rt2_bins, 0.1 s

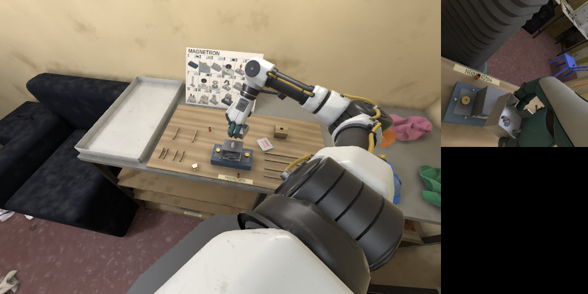R 349 -407 179, 15 -5 -99, -29 95 -9, 49, tips 15 14 124, 24 78 125, 6 78 125, -10 42 56, -22 42 51. Base. Head -41 53. Camera 47 -55 677, 45 -39 -80, -65 -76 0

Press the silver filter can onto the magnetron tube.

0 125 133 131 133 127 142 166 128 128 128 128 128 128 128 128 128 128 128 128 128 128 128 128 128 128 128 128
